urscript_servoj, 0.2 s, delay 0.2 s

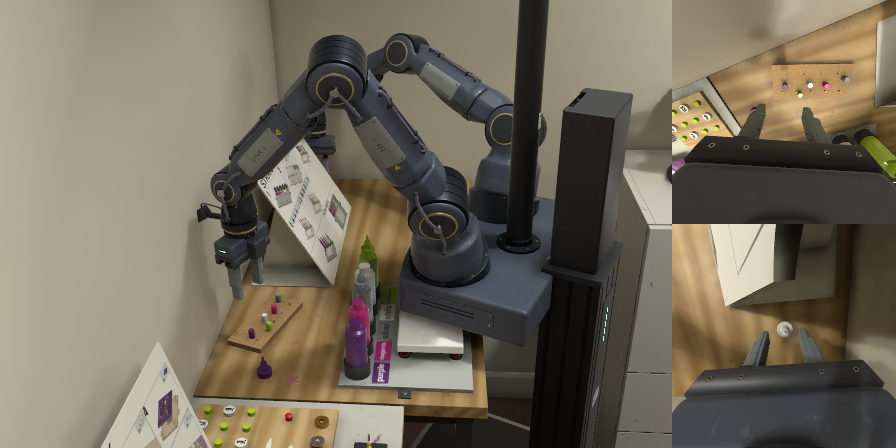R joints 5 66 -2 51 -8 68 -117, 627 -215 65, -9 19 -98, 91 42 0, 42. L joints 25 20 -1 110 -26 44 -8, 381 390 142, 0 0 -100, 0 -100 0, 52. Torso joints 577. Base. Camera -472 1340 951, 49 -73 -48, -85 -53 -6
servoj([0.0885, 1.1542, -0.0388, 0.8821, -0.1394, 1.1811, -2.0397]) # right
rq_move(158) # right
servoj([0.4436, 0.3469, -0.0142, 1.9127, -0.4523, 0.7753, -0.1451]) # left
rq_move(133) # left
set_torso([0.577])
set_base([0.000, 0.000, 0.0000])

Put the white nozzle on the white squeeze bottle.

servoj([0.1079, 1.2159, -0.0371, 0.8661, -0.1445, 1.1333, -2.0478]) # right
set_base([0.000, 0.000, -0.0004])
